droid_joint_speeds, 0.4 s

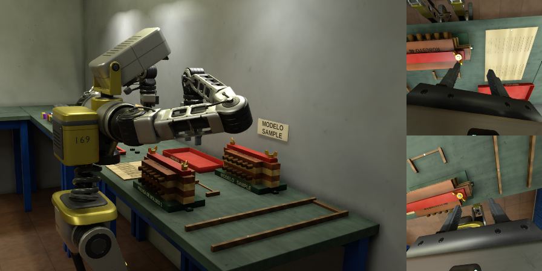R joints 106 51 -72 132 -62 104 89, 279 -164 1120, 1 1 -100, -4 -100 -1, 62. L joints 114 62 -82 133 -61 103 -121, 280 209 1118, 0 0 -100, 28 96 0, 62. Torso joints 432. Base. Camera -403 -1316 1400, 52 83 -19, 85 -53 3

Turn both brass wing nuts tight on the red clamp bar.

done
